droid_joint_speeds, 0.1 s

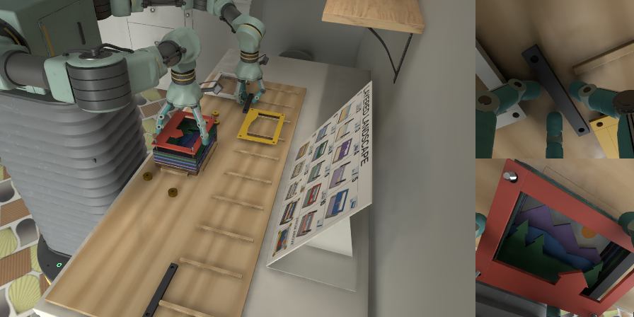R joints 98 15 -100 107 -114 96 -27, 430 -8 913, 0 0 -100, -2 -100 0, 140, tips 0 -80 146, 68 37 147, -67 37 147. L joints 85 49 -94 93 -125 99 19, 526 300 846, 0 0 -100, 100 7 0, 34, tips 0 25 147, 21 -12 146, -21 -13 147. Torso joints 325. Base. Camera 770 -735 1499, -19 73 -66, 96 28 3

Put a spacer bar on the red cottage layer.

[-0.10, -0.01, -0.06, -0.02, -0.08, -0.07, 0.03, 0.12, 0.000, 0.000, 0.000, 0.000, 0.000, 0.000, 0.000, 0.000, 0.000, 0.00, 0.00, 0.00, 0.00, 0.00, 0.00, 0.00, 0.76, 0.000, 0.000, 0.000, 0.000, 0.000, 0.000, 0.000, 0.000, 0.000, 0.000, 0.000, 0.000, 0.00]
